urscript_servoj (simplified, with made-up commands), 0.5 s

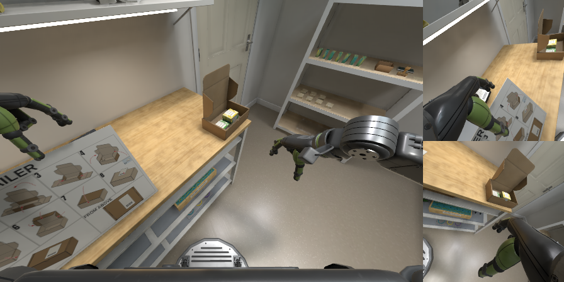R joints 60 77 -51 141 72 -77 42, 352 -237 1035, -8 -3 -100, 94 34 -8, 91, tips 15 -6 124, 24 100 126, 6 99 125, -10 40 66, -21 40 59. L joints 121 98 -79 129 95 -91 46, 327 369 1190, 4 -17 -98, -99 -17 -1, 91, tips 15 6 125, 24 -100 126, 6 -100 126, -10 -40 66, -22 -39 59. Torso joints 456. Base. Head 0 48. Camera 101 0 1423, 67 0 -74, 0 -100 0
right: servoj([1.0489, 1.3480, -0.8940, 2.4634, 1.2493, -1.3411, 0.7412])
right: rq_move(13)
right: set_thumb([0.015, -0.006, 0.124])
right: set_index([0.024, 0.100, 0.126])
right: set_middle([0.006, 0.099, 0.125])
right: set_ring([-0.010, 0.040, 0.066])
right: set_little([-0.021, 0.040, 0.059])
left: servoj([2.1171, 1.7057, -1.3713, 2.2571, 1.6578, -1.5940, 0.7996])
left: rq_move(12)
left: set_thumb([0.015, 0.006, 0.125])
left: set_index([0.024, -0.100, 0.126])
left: set_middle([0.006, -0.100, 0.126])
left: set_ring([-0.010, -0.040, 0.066])
left: set_little([-0.022, -0.039, 0.059])
set_torso([0.456])
set_base([0.000, 0.000, 0.0000])
set_head([-0.0015, 0.8369])

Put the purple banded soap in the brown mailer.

right: servoj([1.0484, 1.3485, -0.8942, 2.4625, 1.2490, -1.3402, 0.7401])
right: rq_move(14)
right: set_index([0.023, 0.099, 0.125])
right: set_middle([0.006, 0.100, 0.125])
left: servoj([2.1168, 1.7043, -1.3716, 2.2571, 1.6572, -1.5938, 0.8008])
left: rq_move(13)
set_base([-0.122, 0.101, -0.0291])
